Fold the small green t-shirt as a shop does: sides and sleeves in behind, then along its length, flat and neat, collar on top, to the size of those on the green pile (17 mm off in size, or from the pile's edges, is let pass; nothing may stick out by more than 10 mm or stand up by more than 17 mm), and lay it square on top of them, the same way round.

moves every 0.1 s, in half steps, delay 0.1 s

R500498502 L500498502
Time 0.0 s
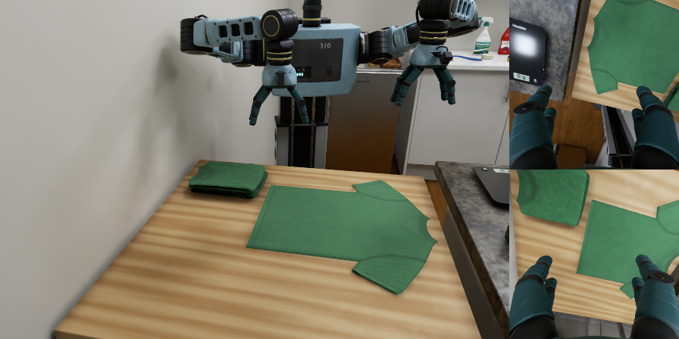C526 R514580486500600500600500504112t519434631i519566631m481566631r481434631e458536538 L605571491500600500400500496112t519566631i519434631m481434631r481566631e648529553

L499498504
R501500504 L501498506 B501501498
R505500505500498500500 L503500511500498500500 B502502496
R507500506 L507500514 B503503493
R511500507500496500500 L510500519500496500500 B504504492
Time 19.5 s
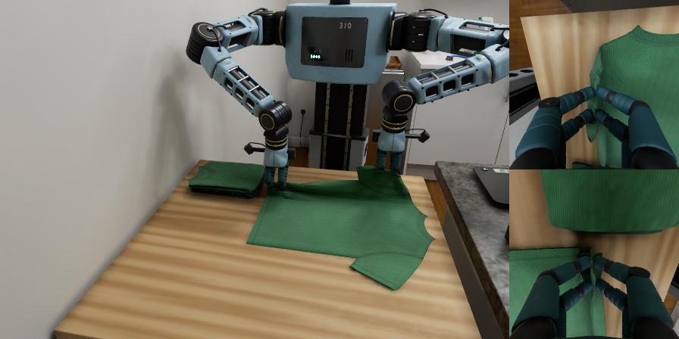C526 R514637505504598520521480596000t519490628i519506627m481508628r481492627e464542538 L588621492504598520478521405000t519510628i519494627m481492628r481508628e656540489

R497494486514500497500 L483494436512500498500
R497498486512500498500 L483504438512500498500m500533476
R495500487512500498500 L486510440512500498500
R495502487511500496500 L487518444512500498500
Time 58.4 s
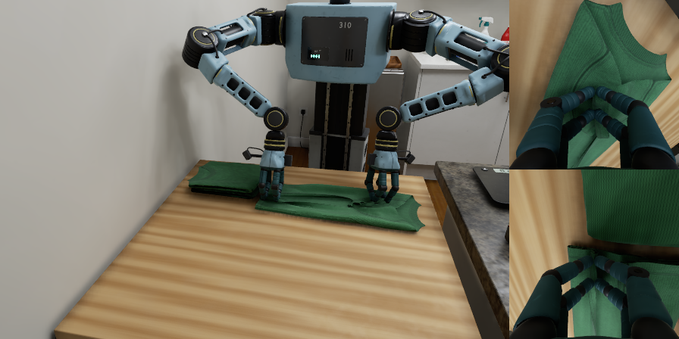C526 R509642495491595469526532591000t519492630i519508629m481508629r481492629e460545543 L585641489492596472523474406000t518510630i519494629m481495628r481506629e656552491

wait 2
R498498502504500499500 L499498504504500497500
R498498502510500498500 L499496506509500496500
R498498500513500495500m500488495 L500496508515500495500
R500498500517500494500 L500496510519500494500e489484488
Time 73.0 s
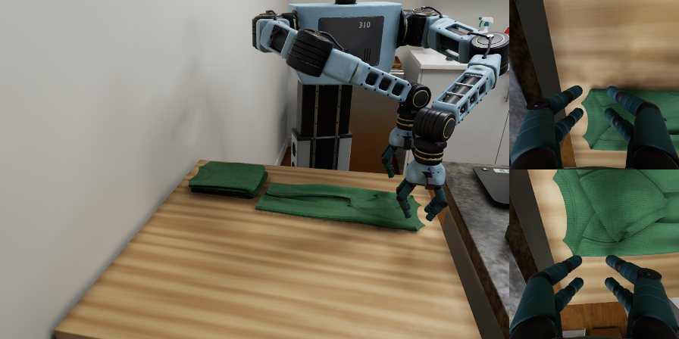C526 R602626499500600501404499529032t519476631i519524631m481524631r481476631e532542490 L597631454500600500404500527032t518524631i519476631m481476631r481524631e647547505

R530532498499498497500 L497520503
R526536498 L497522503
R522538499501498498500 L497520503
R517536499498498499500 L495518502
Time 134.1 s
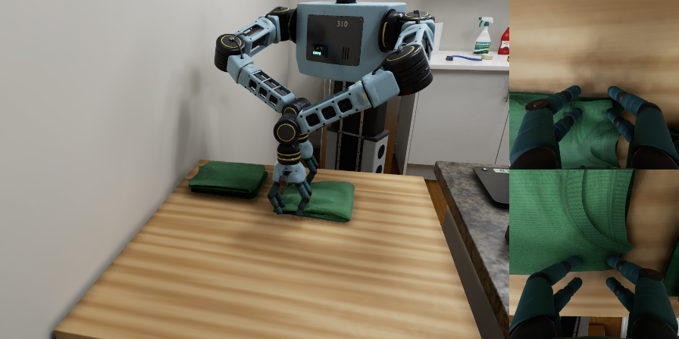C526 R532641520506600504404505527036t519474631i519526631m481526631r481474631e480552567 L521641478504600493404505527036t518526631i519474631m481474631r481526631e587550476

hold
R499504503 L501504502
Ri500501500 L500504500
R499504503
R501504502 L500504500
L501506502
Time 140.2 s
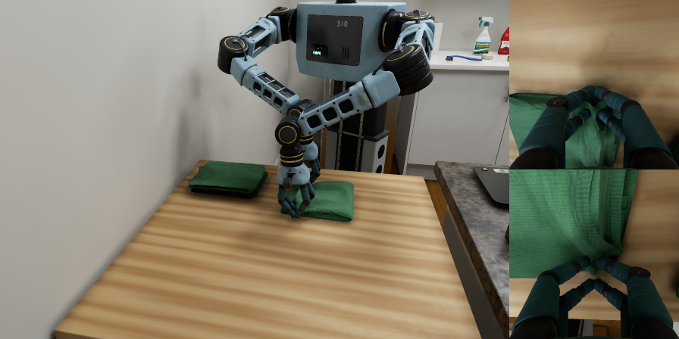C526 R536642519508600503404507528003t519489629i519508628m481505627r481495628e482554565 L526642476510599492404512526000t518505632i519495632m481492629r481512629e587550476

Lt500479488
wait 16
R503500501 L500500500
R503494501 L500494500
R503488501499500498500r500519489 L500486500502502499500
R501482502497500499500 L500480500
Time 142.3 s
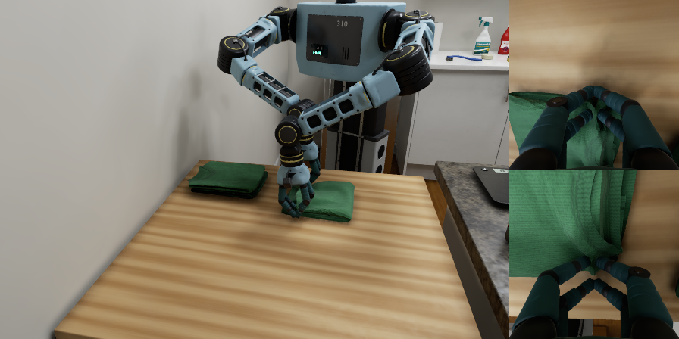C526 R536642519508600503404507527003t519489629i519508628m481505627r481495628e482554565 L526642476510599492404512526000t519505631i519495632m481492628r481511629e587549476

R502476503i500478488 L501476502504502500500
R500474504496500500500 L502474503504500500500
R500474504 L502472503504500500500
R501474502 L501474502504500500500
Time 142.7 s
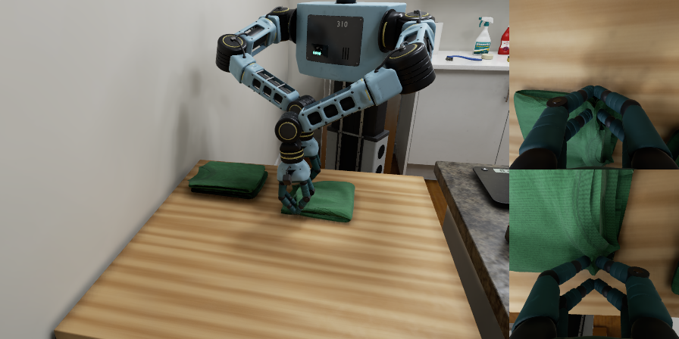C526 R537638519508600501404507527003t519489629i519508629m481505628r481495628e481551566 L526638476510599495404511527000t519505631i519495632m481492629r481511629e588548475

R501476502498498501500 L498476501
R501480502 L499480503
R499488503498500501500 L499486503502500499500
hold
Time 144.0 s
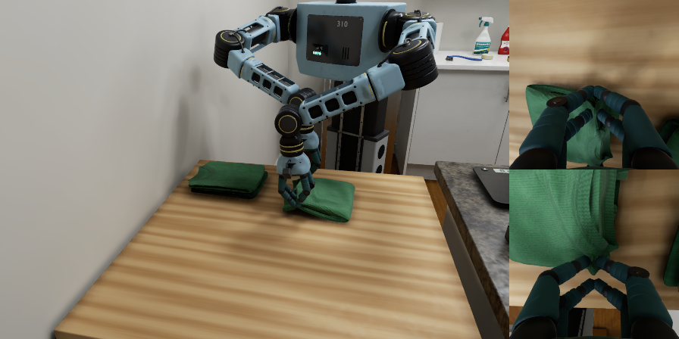C526 R536634519507600500404507527003t519489629i519508629m481505628r481495628e480549566 L526634476511599497405511527000t519505631i519495632m481492629r481511629e589546474

R499496505498500501500 L500496504501500502500
R498492508497500502500 L498494508
R496490514 L498490513501498502500
R495488519498498501500 L497488518
R494488525 L497486523500496500500
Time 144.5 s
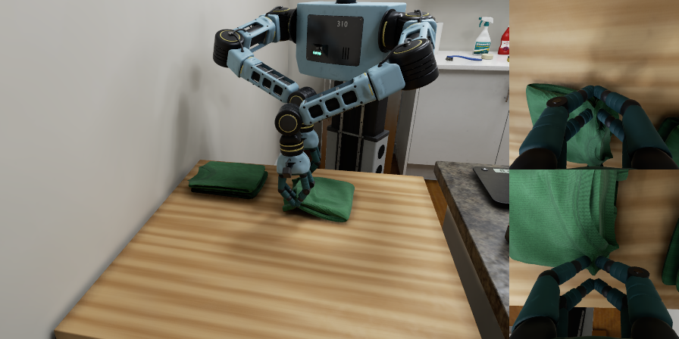C526 R536633520507600498404507527003t519489629i519508629m481505628r481495628e478548567 L525633478510599497404510527000t519505631i519495632m481492629r481511629e589546474

R489486529500496500500 L495486526
R489486532 L494484529500496500500
R487484533500496500500 L492484530
R485486534500496500500 L491484533500496500500
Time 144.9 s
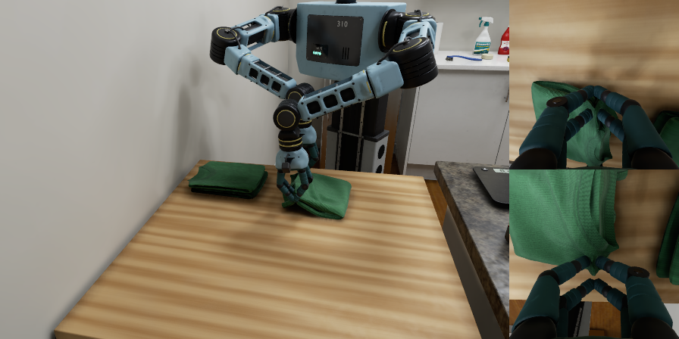C526 R535632524507600498404507525003t519489629i519508629m481505628r481495628e476547569 L525632481510599498404510526000t519505631i519495632m481492629r481511629e588545474

R485486534 L491486533
R484488535500496500500 L490486534500496500500
R484488535 L490486534
R484488532 L489488532500496500500
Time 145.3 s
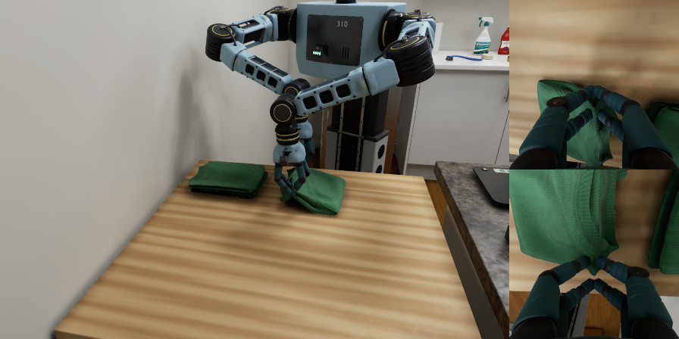C526 R532629530507600498403507523003t519489629i519508629m481505628r481495628e471544573 L523629486510599498403510523000t519505631i519495632m481492629r481511629e586544475

R485488530500498500500 L489488529
R487490526 L490490527
R488492523500498500500 L490492522500498500500
R490494518 L492494518
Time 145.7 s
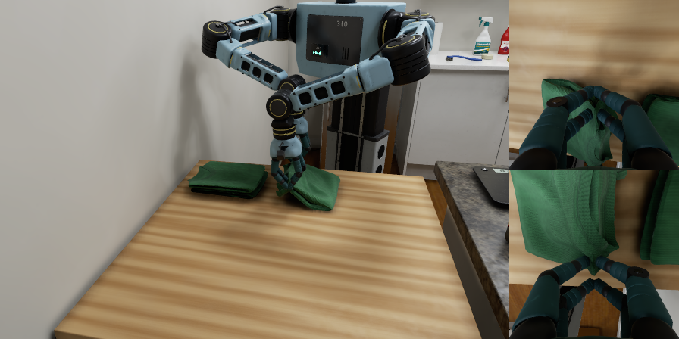C526 R529628534507600498403507522003t519489629i519508629m481505628r481495628e468543577 L521627491510599498403510522000t519505631i519495632m481492629r481511629e584544476

R492494514 L492494514
R494496510
hold
R499500503
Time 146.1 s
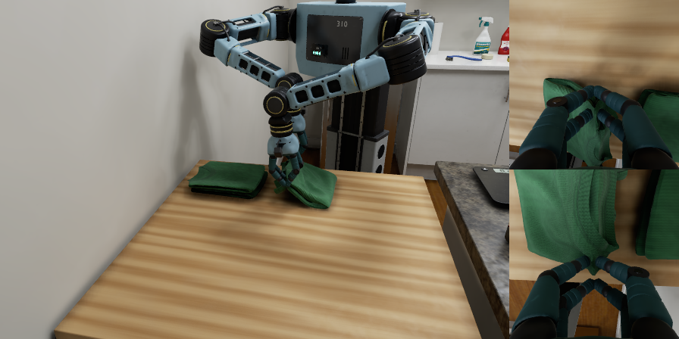C526 R528627536507600498403507522003t519489629i519508629m481505628r481495628e467542578 L520627493510599498403511521000t519505631i519495632m481492629r481511629e583544476

hold
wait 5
R503498501500498500500 L503500501 B500500499
L506500499 B500500497
R505498497 L508500498500498500500 B500500495
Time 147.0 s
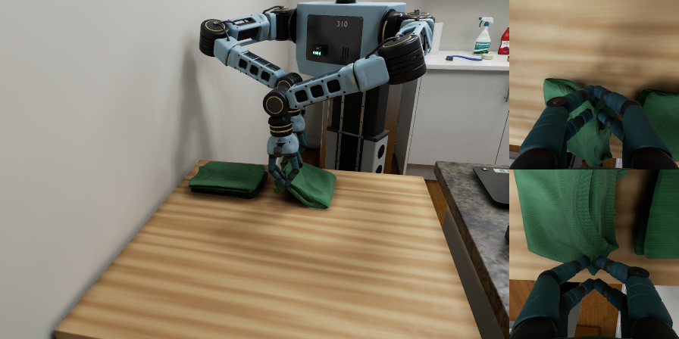C526 R528627536507600498403507522003t519489629i519508629m481505628r481495628e467542579 L519627493510599498403510522000t519505631i519495632m481492629r481511629e583544476

R507500496500496500500 L511498496500496500500 B500500494
R509500495 L515498494 B500500492
R510500494500494500500 L518498491500496500500 B500500490
R512498493500494500500 L521498492500494500500 B500500489
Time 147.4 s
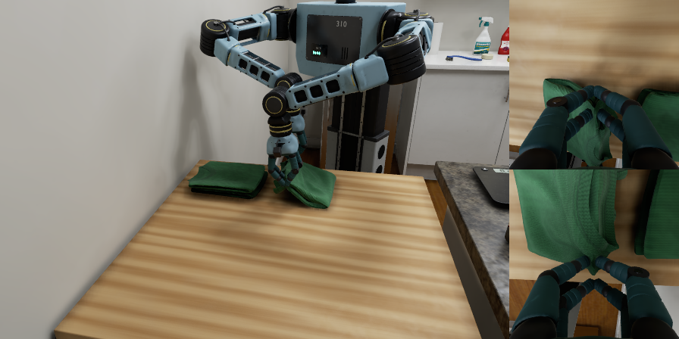C526 R528627536507600498403507522003t519489629i519508629m481505628r481495628e468542580 L519627493510599498403510522000t519505631i519495632m481492629r481511629e582544475

R514498492500494500500 L523498488500492500500 B500500487
R514498489498494501500 L527498487500492500500 B500500485
R516500487498492501500 L529500486500492500500 B500500484
R519500485500490500500 L532500483500492500500 B500500483
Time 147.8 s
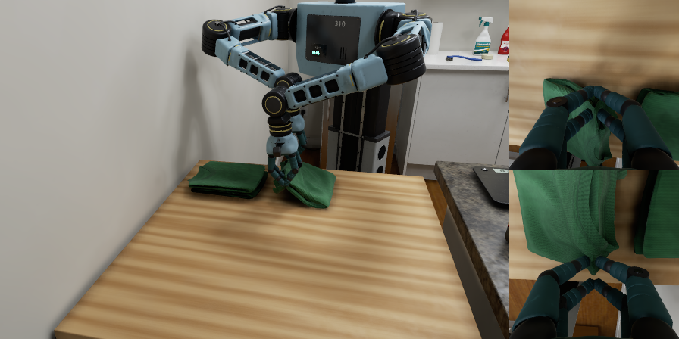C526 R527627536507600498403507522003t519489629i519508629m481505628r481495628e469543582 L519627493510599498403510522000t519505631i519495632m481492629r481511629e581543473

R522500485500490500500 L534500482500490500500 B501500481
R521498485500490500500 L535498480500490500500 B501500480
R523498484499490498500 L538498480500490500500 B500500479
R521500482499490498500 L540498480500490500500 B500499478
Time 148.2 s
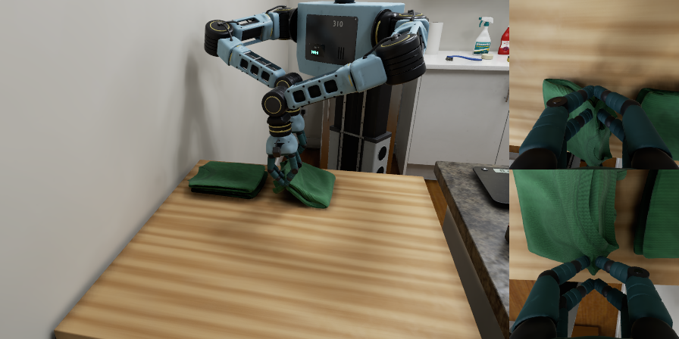C526 R527627536507600498403507522003t519489629i519508629m481505628r481495628e471543584 L519627493510600498403510522000t519505631i519495632m481492629r481511629e580543471

R524500482499488498500 L543498480500488500500 B500499477
R525498483498488501500 L544498478499488498500 B500500476
R525498480498488501500 L543500477499488498500e538490487 B500500476
R527498480498488501500 L547500476499488498500 B500500475
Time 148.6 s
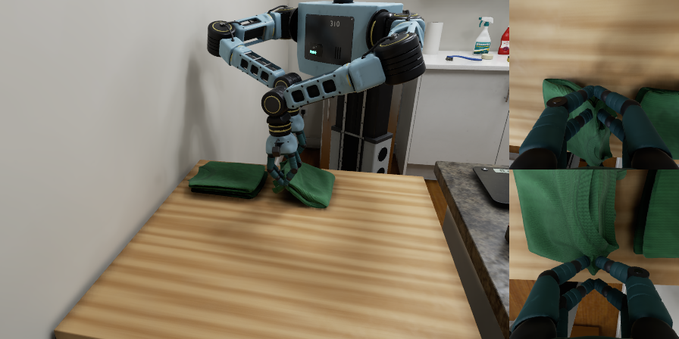C526 R527627537507600498403507522003t519489629i519508629m481505628r481495628e473544588 L518627493510599498403510523000t519505631i519495632m481492629r481511629e579542468

R527500479500486500500 L547500475500486500500 B500500475
R526500481500486500500 L545498475500486500500 B500500474
R527498480500486500500 L546498476500486500500 B501500474
R527498479499488499500 L547498476500488500500 B501500474
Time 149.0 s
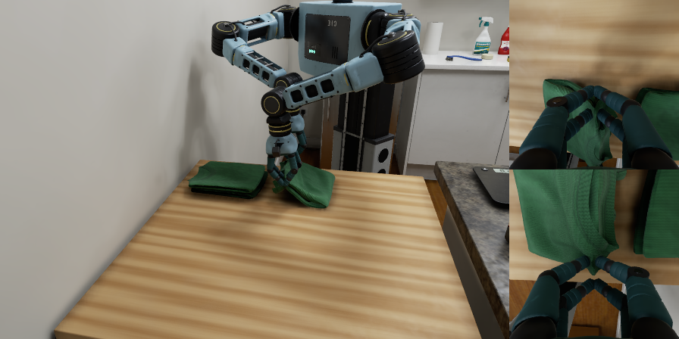C526 R527627537507600498403507522003t519489629i519508629m481505628r481495628e477545591 L519627493510600498403510522000t519505631i519495632m481492629r481511629e577541466

R527498479499488499500 L548498477500488500500 B500500474
R526500478499488499500 L547500476499488499500 B500500475
R527498482499486501500 L546498477499486499500 B500500475
R527498481499486502500 L545498479498486499500 B500500475
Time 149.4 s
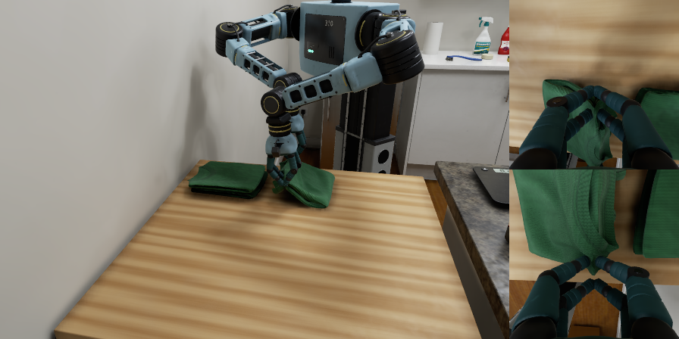C526 R527627536507600498403507523003t519489629i519508629m481505628r481495628e479546594 L518627493509600498403510523000t519505631i519495632m481492629r481511629e576540464

R524498481500486500500 L543498477500488500500 B500499476
R524500481500488500500 L543498479500488500500 B500499477
R522500482500488500500 L542498479500488500500 B500500478
R522500484498490499500 L540500480500488500500 B500500478
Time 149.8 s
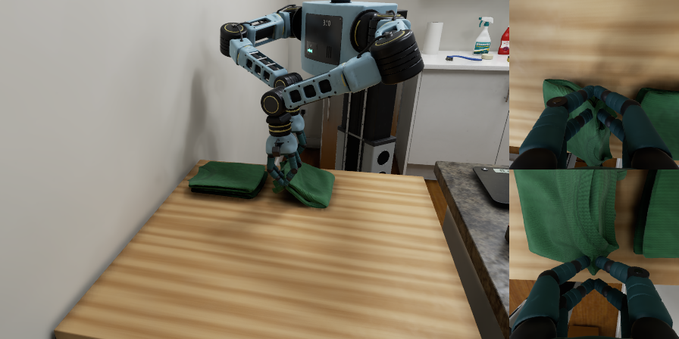C526 R527627537507600498403507522003t519489629i519508629m481505628r481495628e482546597 L519627493509600498403510523000t519505631i519495632m481492629r481511629e575540463

R522498484498490499500 L540500480500490500500 B500500480
R520498485498490499500 L536500481500490500500 B500500481
R519498486500490500500 L533498484499490497500 B500500482
R521500487499492502500 L530498484499492497500 B501500483
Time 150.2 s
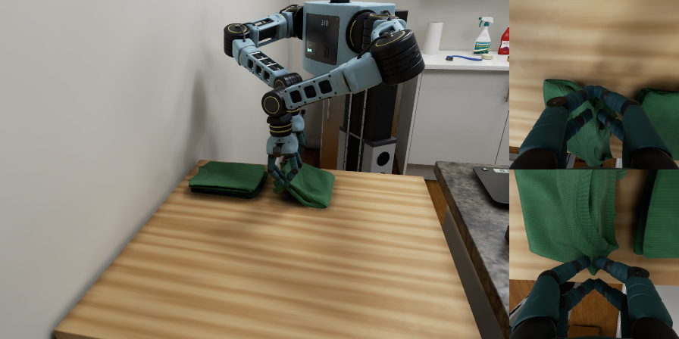C526 R527627536507600498403507522003t519489629i519508629m481505628r481495628e486547599 L519627493509600498403509522000t519505631i519495632m481492629r481511629e575540461

R517500489499492502500 L529498485498492499500 B501500485
R514500490 L525498487500494500500 B500500487
R512498491500494500500 L524498489500494500500 B500500488
R514498492500494500500 L521498492500494500500 B500500490
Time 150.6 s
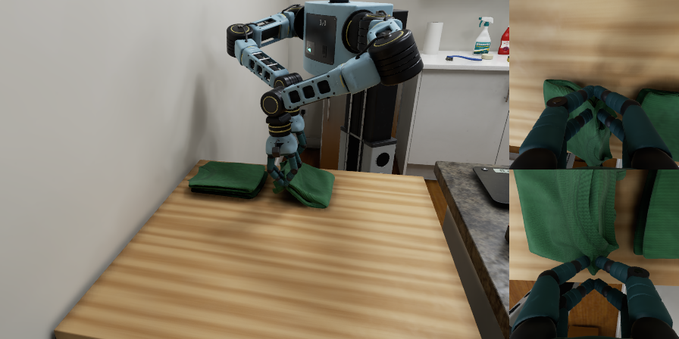C526 R527627536507600498403507522003t519489629i519508629m481505628r481495628e488548600 L519627493510599498403510522000t519505631i519495632m481492629r481511629e574540461

R513498494 L519498492 B500500491
R508498495500496500500 L515500495500496500500 B500500493
R505498499 L511498497 B500500495
R504498500500498500500 L508498498 B500500497
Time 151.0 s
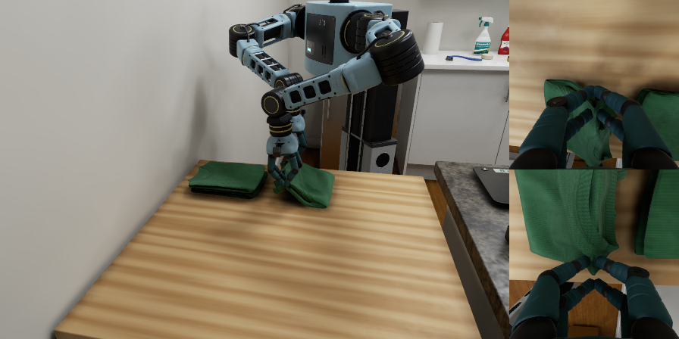C526 R528627536507600498403507522003t519489629i519508629m481505628r481495628e489548601 L519627493510599498403510522000t519505631i519495632m481492629r481511629e575540461

R504500500 L504498500500498500500
hold
hold
hold
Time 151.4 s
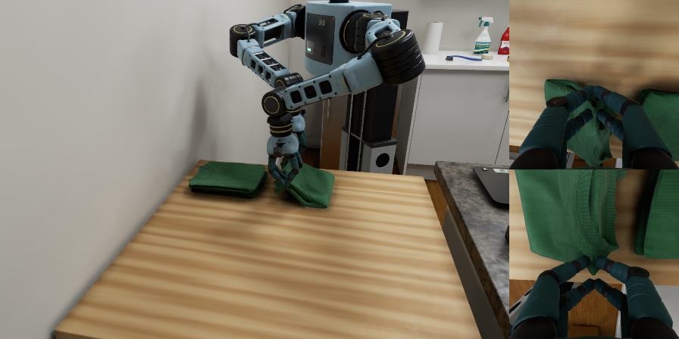C526 R528627536507600499403507522003t519489629i519508629m481505628r481495628e490548601 L519627492510599498403510522000t519505631i519495632m481492629r481511629e575540461

hold
hold
hold
R501498503
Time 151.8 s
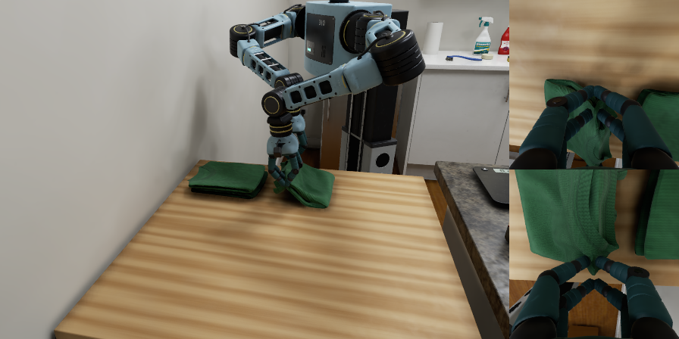C526 R528627536507600499403507522003t519489629i519508629m481505628r481495628e490548601 L519627492510599498403510521000t519505631i519495632m481492629r481511629e575540461

R500492504 L501492503
R497484505 L498484503
R493476505 L494474503
R486470504 L488470505
R481468505 L481468505
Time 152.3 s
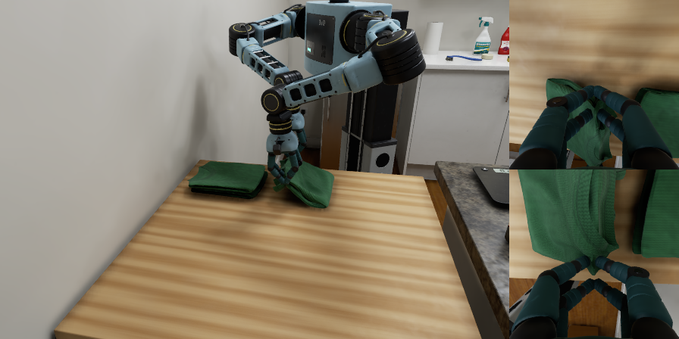C526 R527624536507600498403507522003t519489629i519508629m481505628r481495628e488546602 L518624493510599498403510521000t519505631i519495632m481492629r481511629e575539461

R475470507 L475470507498500499500
R468472507 L467472509
R463476509 L463476509
R456482512 L457480510
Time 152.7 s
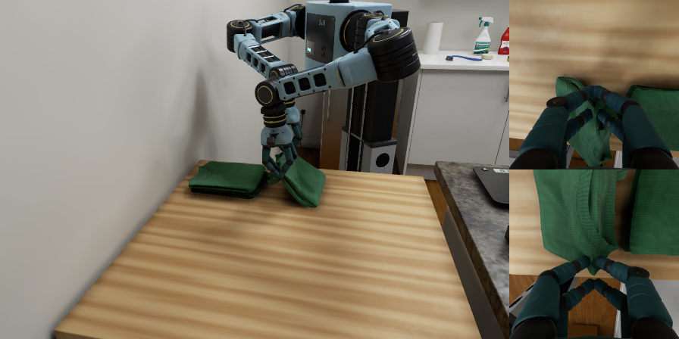C526 R522620537507600498403507522003t519489629i519508629m481505628r481495628e486544604 L514619493510599497403511521000t519505631i519495632m481492629r481511629e571538461

R455486514 L456486512
R452490512 L454490513
R452494512 L451492514
R452496512 L452496512
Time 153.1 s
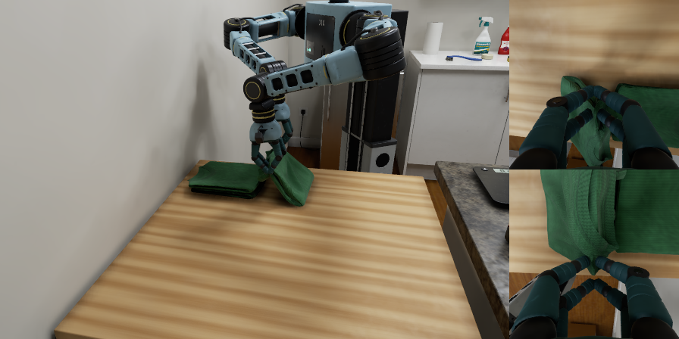C526 R515618538507600498403507522003t519489629i519508629m481505628r481495628e484543607 L507618495511599498403511521000t519505631i519495632m481492629r481511629e566538462

R454498513 L454496513
R459498511 L459498511
R466498511 L466498511
R479498509 L479498509
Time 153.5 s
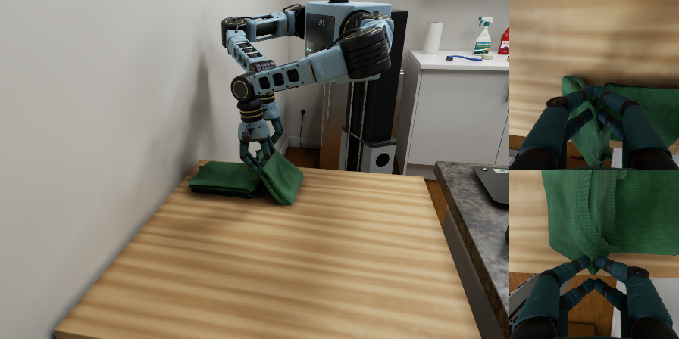C526 R507618540507600498403507522003t519489629i519508629m481505628r481495628e482542612 L499617496511599498403511521000t519505631i519495632m481492629r481511629e557538464

L490498506
R498500503
hold
hold
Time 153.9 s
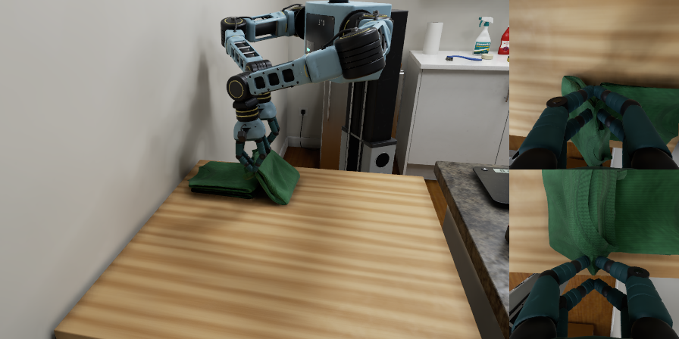C526 R506618540507600499403507522003t519489629i519508629m481505628r481495628e482542612 L497617497510599498403511521000t519505631i519495632m481492629r481511629e556538465

hold
hold
hold
R500498504
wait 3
R493498505500498500500 L493498505
R483496506 L483496506
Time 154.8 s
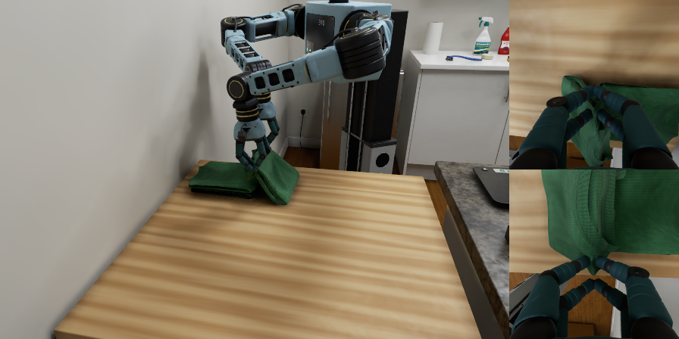C526 R505618541507600499403507522003t519489629i519508629m481505628r481495628e482542612 L497617497510599497403511521000t519505631i519495632m481492629r481511629e556538465

R470496508498498499500 L472496509500498500500
R462496511498498499500 L464494512
R454496513 L456494512e460496518
R451496514500498500500 L454494513e459494520
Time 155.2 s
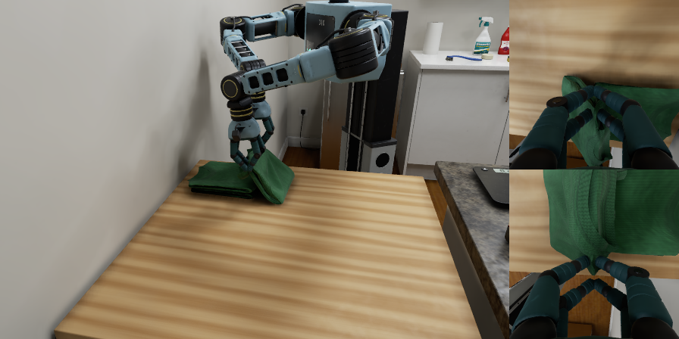C526 R500617542507600498402508521003t519489629i519508629m481505628r481495628e480542615 L492617498511599498403511521000t519505631i519495632m481492629r481511629e551538467

R448496514 L451496514501498503500
R448498514499498502500i500478487 L449496513
R445500515499498502500 L449500513499498502500
R448502514 L451502514
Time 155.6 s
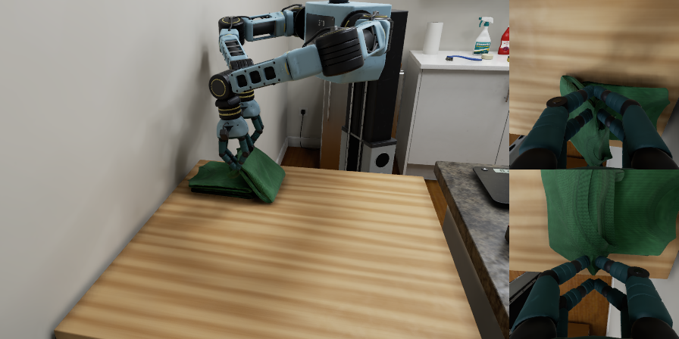C526 R491617543507600498402507519003t519489629i519508629m481505628r481495628e479542618 L484617500510599498403510520000t519505631i519495632m481492629r481511629e545538471

R448506514 L451506514500498500500
R451510514500498500500 L453508515
R454514513 L457512515
R459518511 L461516512
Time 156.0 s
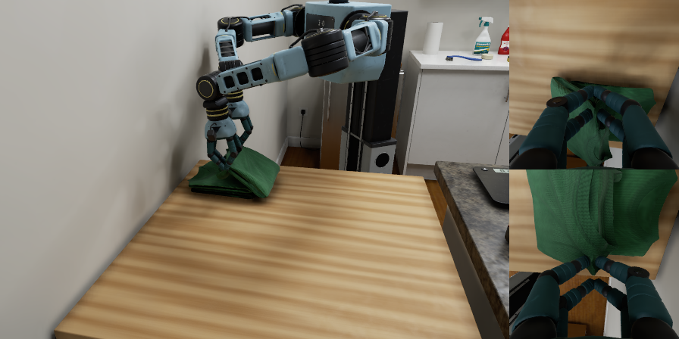C526 R483619545507600498402508518003t519489629i519508629m481505628r481495628e479543620 L476618501511599499402511519000t519505631i519495632m481492629r481511629e538539475

R464520512 L464520512499500502500
R466522511 L466522511
R471522511 L472522509
R474524509 L474522509
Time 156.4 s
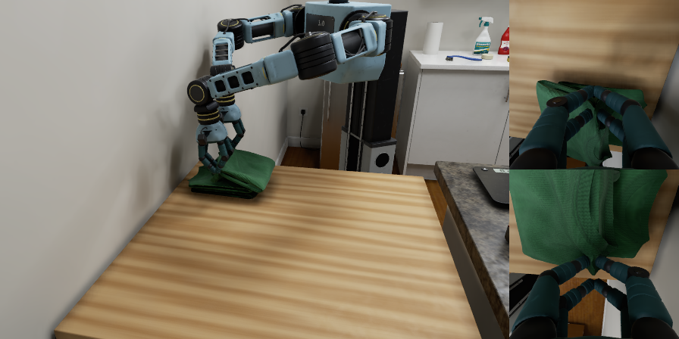C526 R477622547507600498402508518003t519489629i519508629m481505628r481495628e479545621 L470622503511599498402511519000t519505631i519495632m481492629r481511629e533542480

R482522508499500502500 L483520506
R487518506 L485518506
R493512505 L493512505
hold
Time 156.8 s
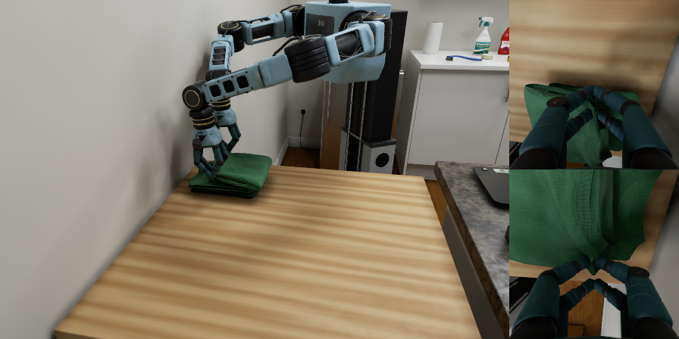C526 R474625547507600498402507518003t519489629i519508629m481505628r481495628e479547621 L467625503510599498402511519000t519505631i519495632m481492629r481511629e530544483

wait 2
L502498501
hold
R499500502 L499498502
R496500502 L496500502
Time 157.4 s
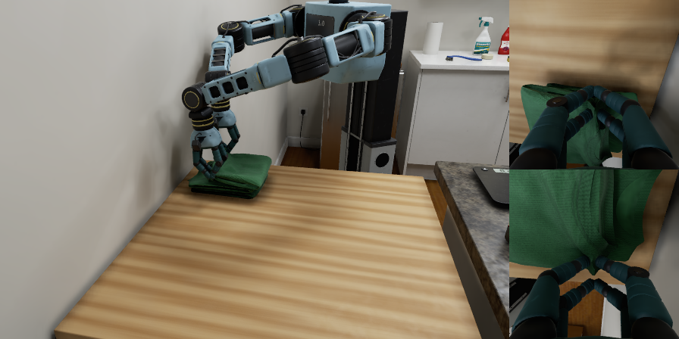C526 R474626547507600498402507518003t519489629i519508629m481505628r481495628e479547621 L467625504510599498402510519000t519505631i519495632m481492629r481511629e530544483

R491502504 L491502504497500501500
R490504506 L490506506
R487506506502502501500 L490506506499500502500
R489508507 L490508506
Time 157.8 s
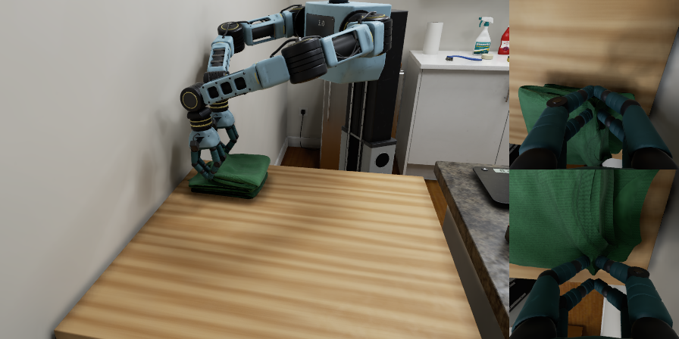C526 R472627548507600498402507519003t519489629i519508629m481505628r481495628e479547621 L465626504510599497402510519000t519505631i519495632m481492629r481511629e529545485

R490508506 L490508506501500503500
R493510505501500503500 L491510504
R493510505 L493510505
R493512505 L494510503499500502500
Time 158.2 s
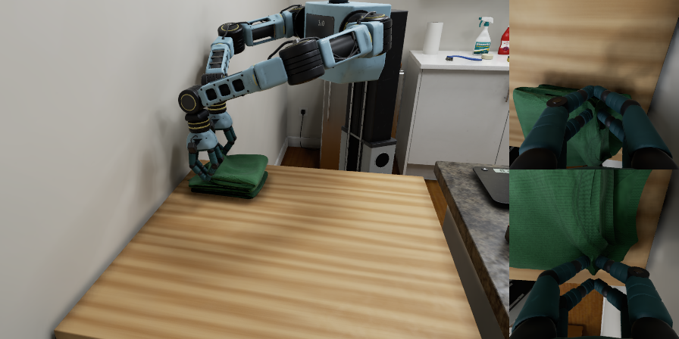C526 R470628548506600499402506519003t519489629i519508629m481505628r481495628e479548621 L463628504509600498402509519000t519505631i519495632m481492628r481511629e528546486

R494512503 L494512503
R494512503501500503500 L495512504500500504500
R496514502 L495514504
R496514502 L496514502
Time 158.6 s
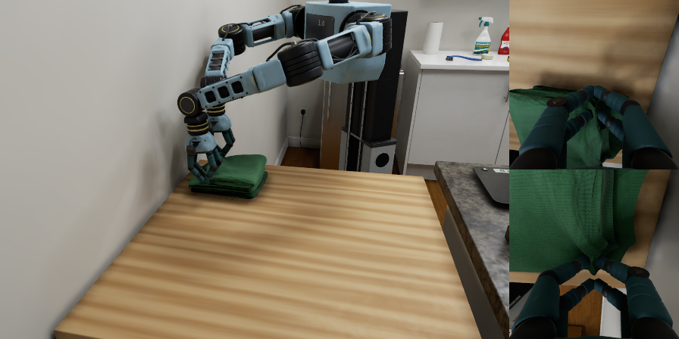C526 R469630549505600499402505519003t519489629i519508629m481505628r481495628e480549620 L462630505508600498402508519000t519505631i519495632m481492628r481511629e527547487

R498516503501500503500 L497516501501500503500
Lm500522488
R499500502500500500500 L500500500500500500500
Ri500477487 L500498500
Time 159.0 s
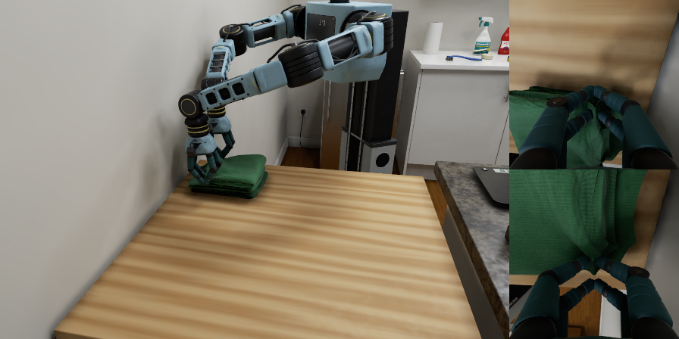C526 R469631549504600499402504519003t519489629i519508629m481505628r481495628e480550620 L462631505507600499402507519000t519505631i519495632m481492628r481511629e527548488

hold
hold
hold
hold
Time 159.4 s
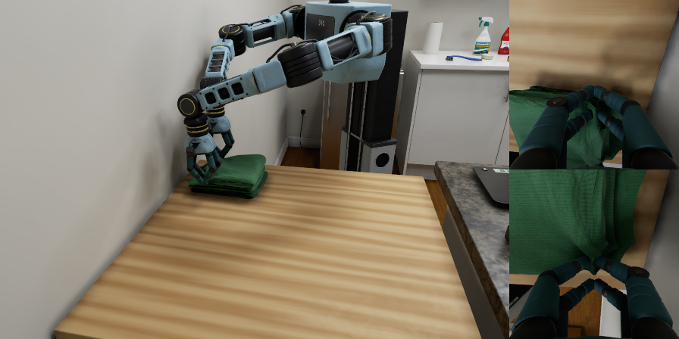C526 R469631549505600499402505519003t519489629i519508629m481505628r481495628e480549620 L462630505508600498402508519000t519505631i519495632m481492628r481511629e527548488

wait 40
R502498501 L502500501
R502496501i500478487 L502496501t500480489i500531480
Rt500510496i500484492m500488494r500512494 Lt500487493i500521487m500515493r500483492
R501498503t499500500i500498499m500502500r500498500 Lt500502497i500503495m500501499r500496498
